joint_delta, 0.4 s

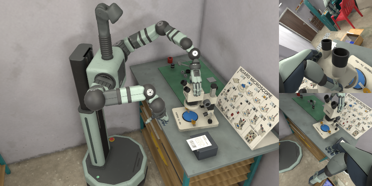R joints 162 57 27 107 64 -49 -75, 379 -307 253, -48 5 -88, 71 60 -35, 81, tips 13 -10 103, 18 89 104, 3 90 105, -11 90 102. L joints 120 19 67 79 38 -34 -81, 552 -4 241, -2 -3 -100, -31 95 -2, 81, tips 14 11 103, 18 -91 102, 3 -89 106, -11 -89 103. Torso joints 705. Base. Camera 527 -1217 1209, -18 75 -64, 98 20 -4

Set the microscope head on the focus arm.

R502502500502501501500500t500500500i500500500m500500500r500500500 L497502498505496506501493t496482502i500513503m501521501r500510502 B500500500
